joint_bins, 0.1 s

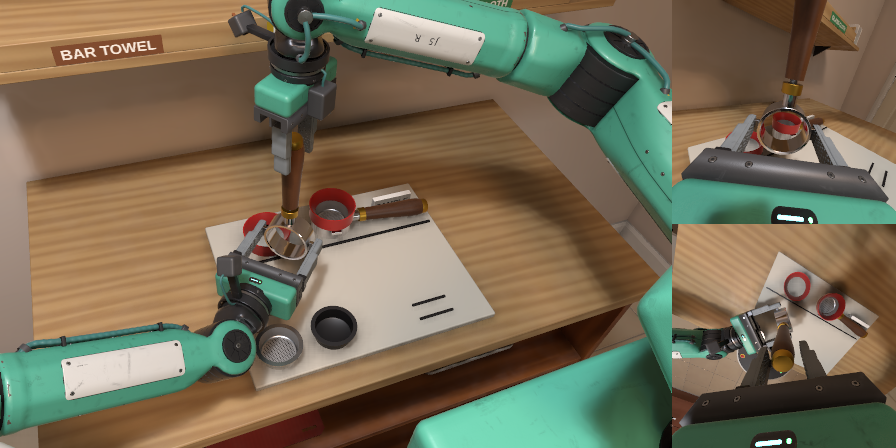R joints 99 5 -80 78 -82 102 -143, 577 86 278, -2 2 -100, 62 -78 -3, 45. L joints 83 51 -120 122 124 44 131, 571 93 117, 73 -68 -1, -68 -73 1, 81. Torso joints 557. Base. Camera 43 282 759, 61 -31 -73, -37 -93 8

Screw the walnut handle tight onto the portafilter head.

127 129 130 129 127 128 102 104 128 128 128 128 128 128 128 164 128 128 128 128
